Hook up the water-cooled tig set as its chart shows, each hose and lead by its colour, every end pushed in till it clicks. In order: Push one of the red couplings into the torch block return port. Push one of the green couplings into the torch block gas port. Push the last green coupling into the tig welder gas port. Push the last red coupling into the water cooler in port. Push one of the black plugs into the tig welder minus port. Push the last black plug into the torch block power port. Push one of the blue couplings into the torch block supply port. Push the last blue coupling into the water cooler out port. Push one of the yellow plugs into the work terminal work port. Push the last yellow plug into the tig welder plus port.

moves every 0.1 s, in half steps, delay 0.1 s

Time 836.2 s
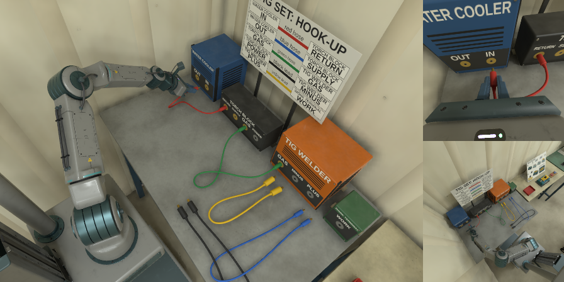C554 R494733487563564544557499418014e409650401

R527524517502496500500
R514508510
hold
hold
hold
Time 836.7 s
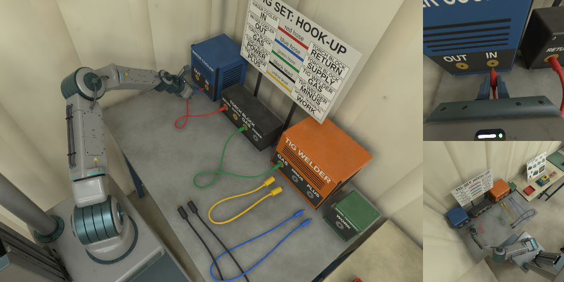C554 R496735489563564545558500419014e413653404

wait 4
R506498502502500498500
R510496504504500494500
R512496508504500496500
R514498510
R518500511
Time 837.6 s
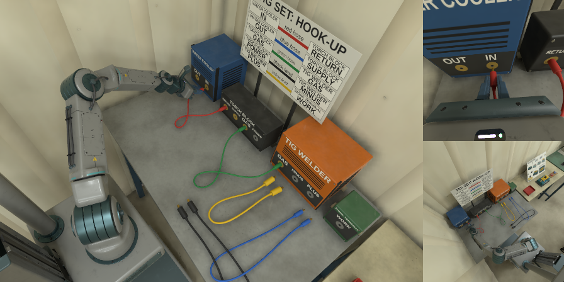C554 R498734490564561546558500419014e413655405

R520500513
R520498511
R520498513
R516498512
hold
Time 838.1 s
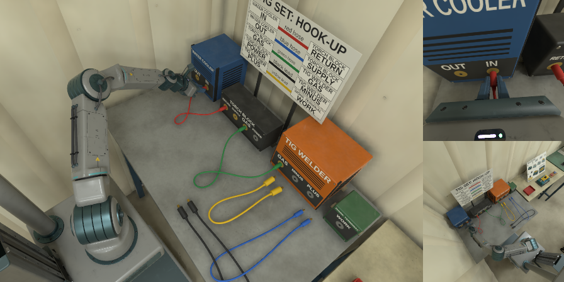C554 R501734492564562545558500419014e417655406

R512500506
R510498504
R508498504
R510498504502500498500
R510498504
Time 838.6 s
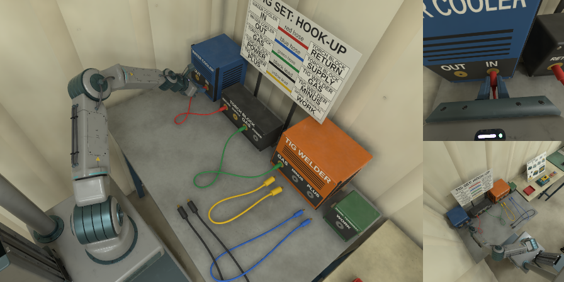C554 R501734492564562546559500419014e416655406

R510498504
hold
R512498508502500498500
R516498510
R520498513
R524498515504500498500
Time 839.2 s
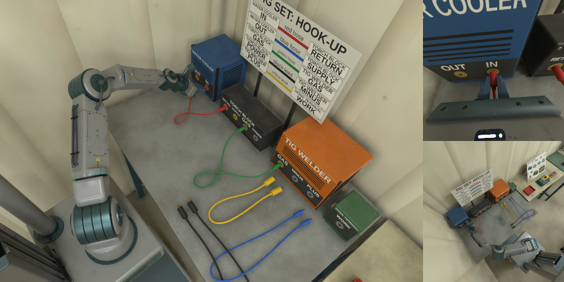C554 R502734493564562546558500419014e417656406

R522498513
R527496517504500496500
R529496519
R529496519506498496500
hold
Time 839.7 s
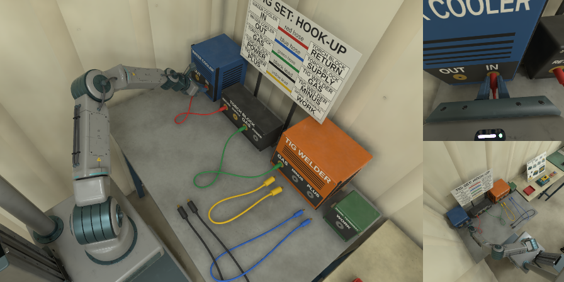C554 R504734494564561547559500419015e419657407

R520498513
hold
hold
R514498510
R510498506
R508498504
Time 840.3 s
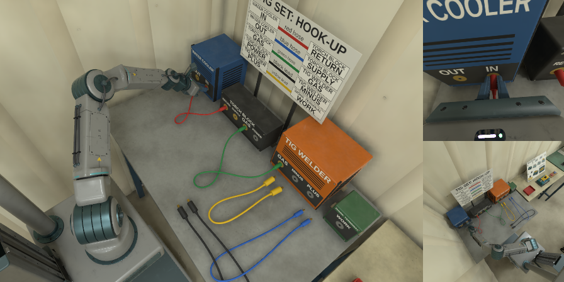C554 R504734494564561547559500419014e418657407

R508498502
R508498502
R506498502
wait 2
R500500500500500500500 B500500500
hold
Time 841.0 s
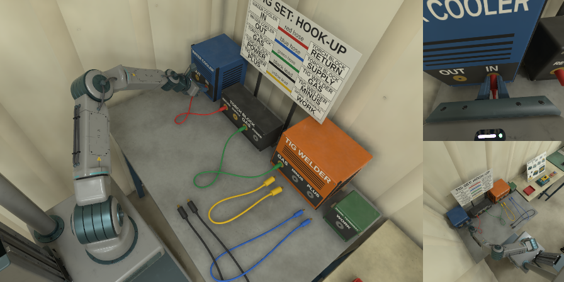C554 R504734494564560547559501419014e418657407

hold
hold
R502500500500500500531
hold
hold
hold
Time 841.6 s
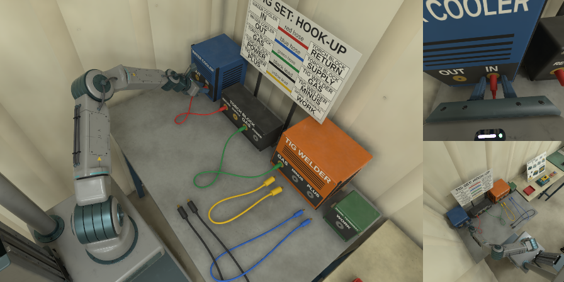C554 R504734494564560547559501419045e418657407

R498492498
R492476492500498498500
R485456478500494498500
R475442455500486500500
R478440429500478500500
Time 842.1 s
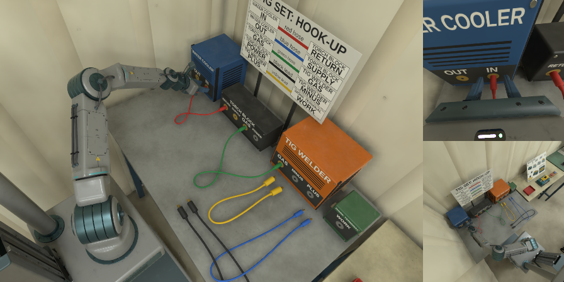C554 R501726489562560551563500422045e415648401

R485460402498470502500
R495482386498466502500
R500494380498466502500
R500500380496466502500
R502502380496464502500e570432436
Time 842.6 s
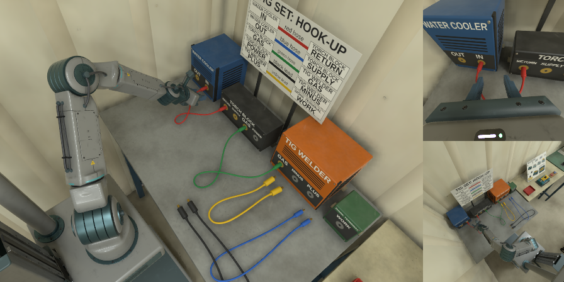C554 R498721463547561564581500441045e421625384

R504502378496464502500e576440436
R504500378496464502500e570452438
R502500378496464502500e564462444
R504500378496464504500e563472450
R510500382496464504500e563480458
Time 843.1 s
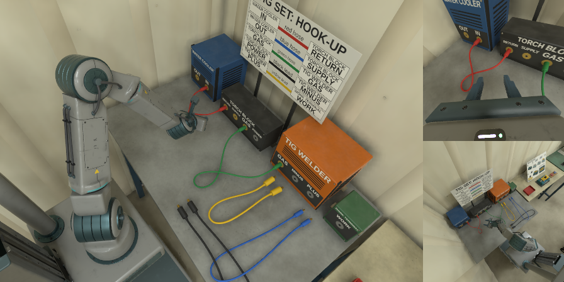C554 R499721428521564574596499474045e438612369

R521502387496464502500e565494472
R527502389496464500500
R524504381496464500500
R514502372496464502500
R504502364496464502500
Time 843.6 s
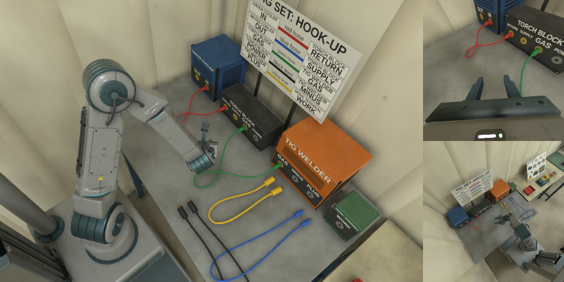C554 R503721397496566575600499506045e455612362

R492502362496464500500e561512482
R484502362496464500500e557512482
R482506366496462500500e564518484
R492518370496462500500e580532490
R501532386496466500500e587532469
